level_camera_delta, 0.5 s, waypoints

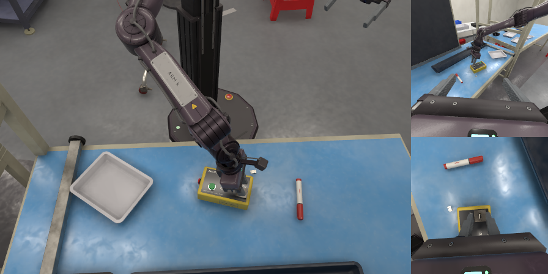R 112 831 388, 33 94 -8, -23 0 -97, 28. L 390 509 753, -64 43 -63, -67 8 74, 110. Camera 923, 0 83 56, 100 -1 0

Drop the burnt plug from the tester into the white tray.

R500518500499500499500 L500500500500500500500
